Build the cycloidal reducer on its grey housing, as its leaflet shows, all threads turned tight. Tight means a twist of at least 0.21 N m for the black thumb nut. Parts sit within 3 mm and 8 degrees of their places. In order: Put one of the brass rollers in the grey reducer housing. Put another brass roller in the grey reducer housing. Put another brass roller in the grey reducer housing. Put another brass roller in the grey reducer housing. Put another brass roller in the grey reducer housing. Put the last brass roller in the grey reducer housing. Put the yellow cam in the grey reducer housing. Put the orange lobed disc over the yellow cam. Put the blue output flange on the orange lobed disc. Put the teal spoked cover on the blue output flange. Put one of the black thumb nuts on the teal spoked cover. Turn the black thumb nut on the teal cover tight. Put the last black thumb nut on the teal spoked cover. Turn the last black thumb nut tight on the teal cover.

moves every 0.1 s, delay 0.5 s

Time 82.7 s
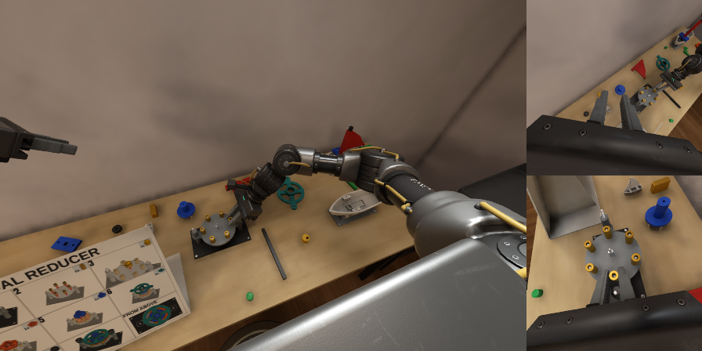C548 R474661340438575478467500594015e575599340 L396577341533577555586500449023e350545251

R501502500500500500510
R501502500500500500508
hold
hold
hold
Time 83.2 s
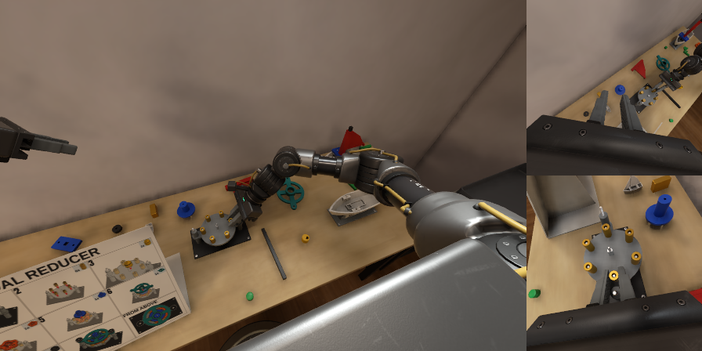C548 R474662340438575478467500594015e575599340 L396577341532577555586500449023e350545251

hold
R500491499500500500521
R500481499
R503467500501500499500
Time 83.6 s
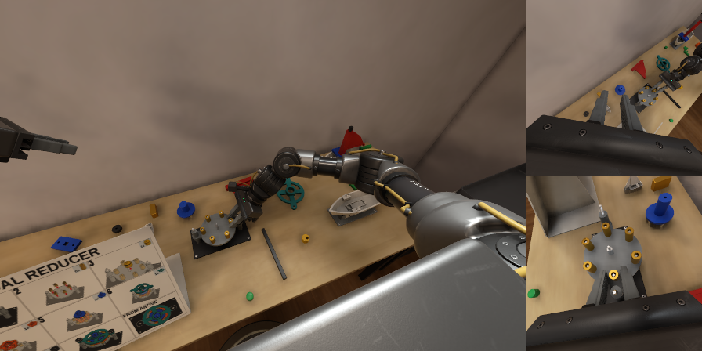C548 R474662340438575478467500594023e576600340 L396577341533577555586500449023e350545251

R509460499501500497500
R526463498502500496500
R544475495502500495500
R558487494502500494500
R562494493502499494500
R564499493502499494500
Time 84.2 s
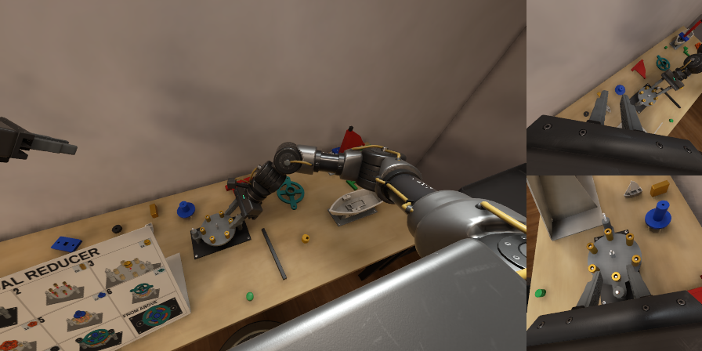C549 R474654340438576478467500594044e577594342 L396577341533577555586500449023e350545251

R564501492501500494500
R564503492501500494500
R564506492502500494500
R563511493502499494500
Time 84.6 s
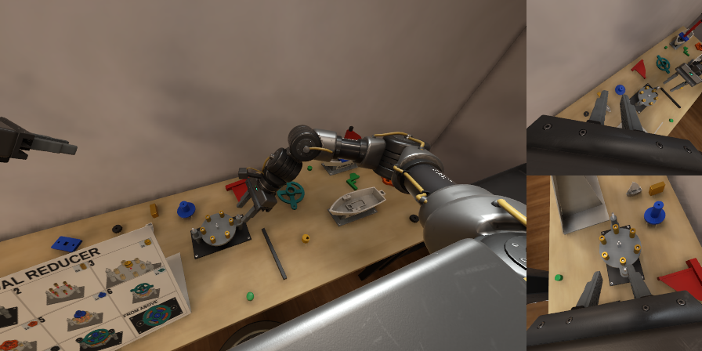C548 R488645338443580481467499594044e588588342 L396577341533577555586500449023e351545251

R559518494502500494500
R551528495501500494500
R540536496502500494500
R524537497
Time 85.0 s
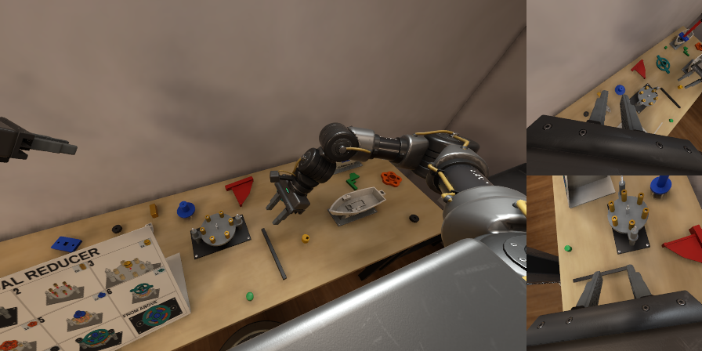C548 R512645335449584483467500594044e607583335 L396577341533577555586500449023e351545251

R513533499501500497500
R503523499
R500515500
R500509501
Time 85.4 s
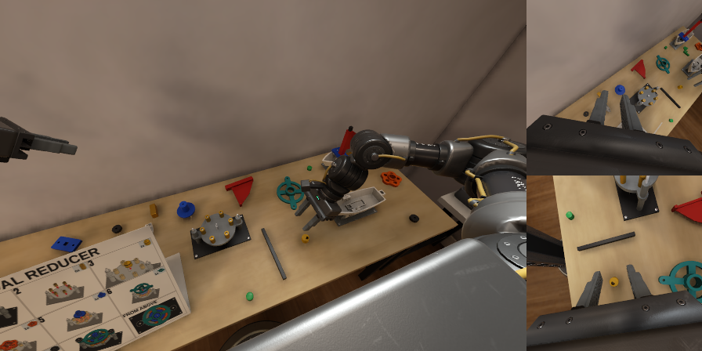C548 R535651332456588485467500594044e622579325 L396577341533577555586500449023e350545251

R500505500
R500502500
hold
hold
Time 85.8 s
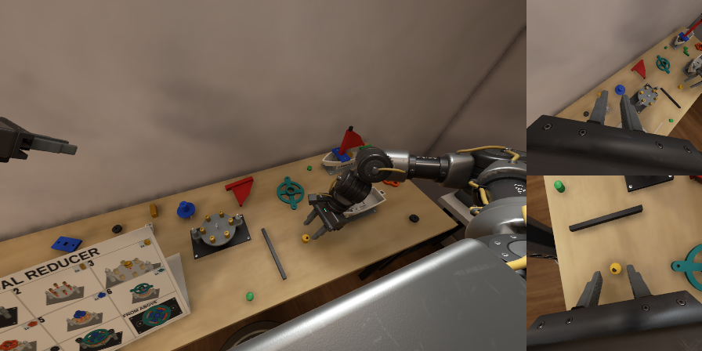C548 R541664331460590486467500594044e624583322 L396577341533577555586500449023e350545251

R499505499
R498510499
R497516498
R496517498
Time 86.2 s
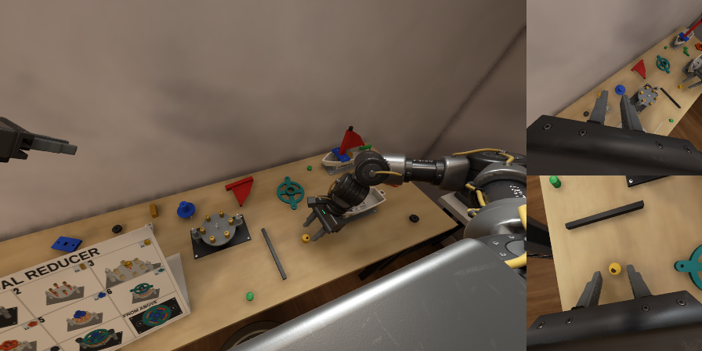C548 R541666331460590486467500594044e624584322 L396577341532577555586500449023e350545251

R496518498
R496515498
R497512499
R498508499
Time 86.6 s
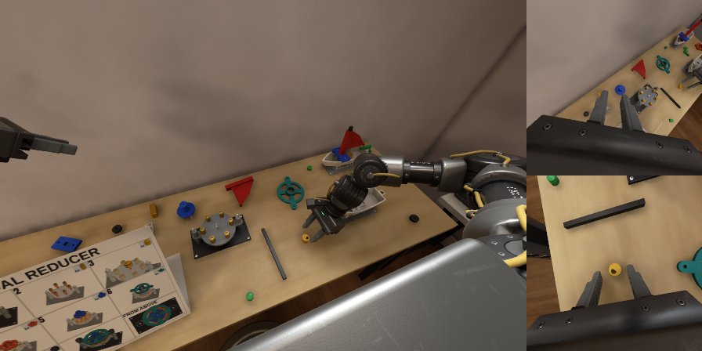C548 R541669331460590486467500594044e623585322 L396577341533577555586500449023e350545251

hold
hold
R500500500
hold
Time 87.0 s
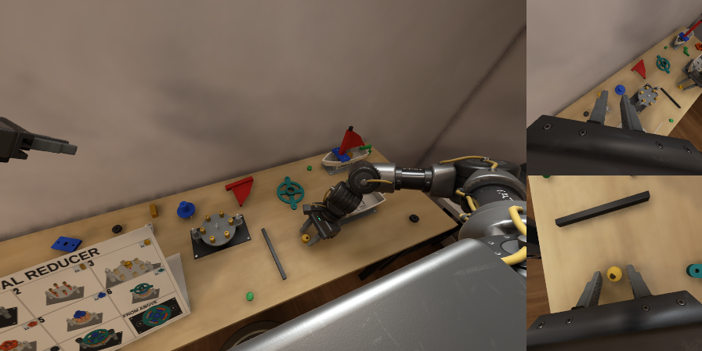C548 R539675330460590486467500594044e621589322 L396577341533577555586500449023e350545251

hold
R500500500500500499460
R500500500500500499460
R500500500500500500460
hold
R500500500500500500470
hold
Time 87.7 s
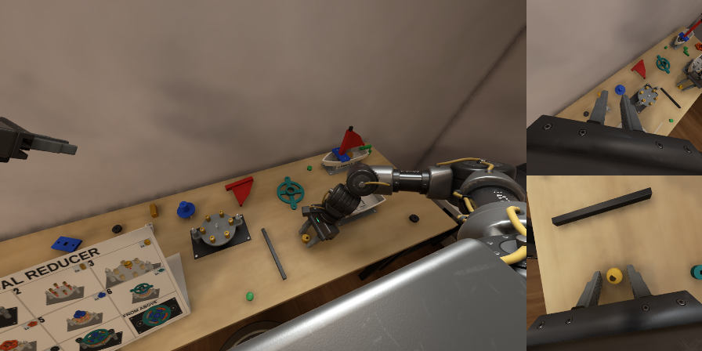C548 R539677330460590486467500594044e620591321 L396577341533577555586500449023e350545251

hold
hold
hold
hold
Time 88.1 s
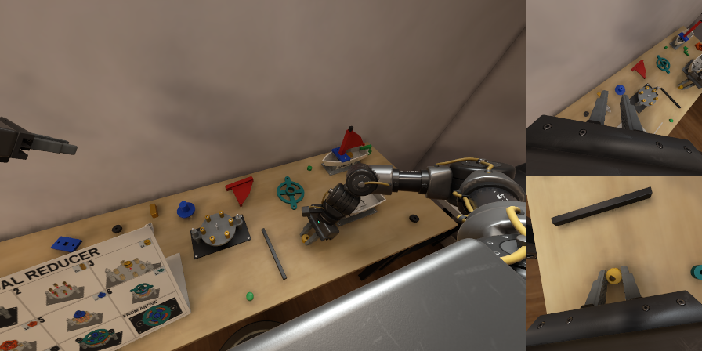C548 R539677330460591486467500594025e620591322 L396577341533577555586500449023e350545251

R496493500
R491486500500501500500
R485480501500507500500
R483479501500514500500
R482478502500519501500
R482479502500521501500e497495505
R482479503500521500500
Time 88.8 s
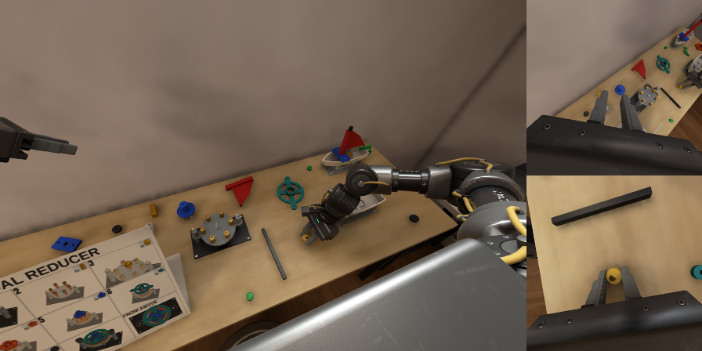C548 R538676330460591486467500594025e620591322 L396577341532577555586500449023e350545251

R481480503500521500500
R481481503500521500500
R480482503501521500500
R480482503501521500500
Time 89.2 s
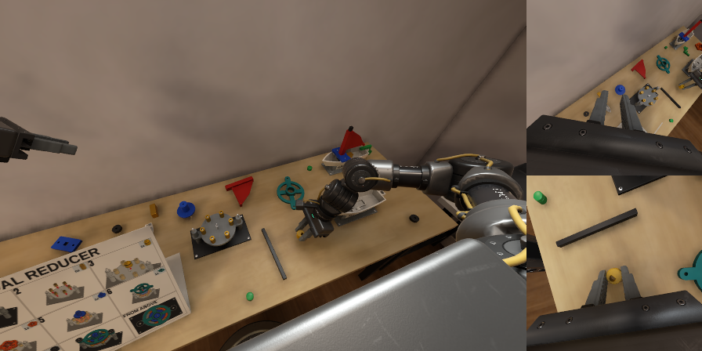C548 R533669331459591492481500598025e619589323 L396577341533577555586500449023e351545251

R479483502500521500500
R479484502499521500500
R478485502499521500500e458492526
R477486503500521500500e450484529
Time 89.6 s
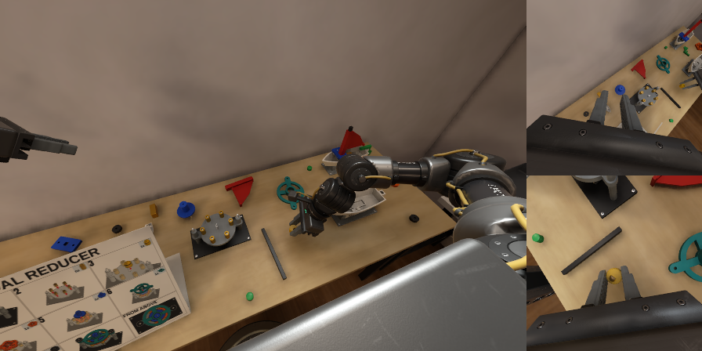C548 R525661332458591504510500600025e616588327 L396577341532577555586500449023e350545251

R477487503500521500500e443475531
R477488503500521500500e438472529
R477489502500521499500e432469526
R476490502500521499500e427466521
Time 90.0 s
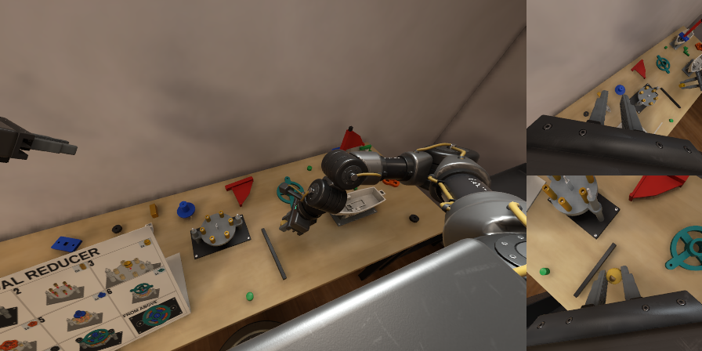C548 R518654333460591515536500593025e605589334 L396577341532577555586500449023e350545251

R476491502500522500500e427463515
R475493502500522500500e427461509
R475494502500522500500e429462502
R475496502500521500500e435466497
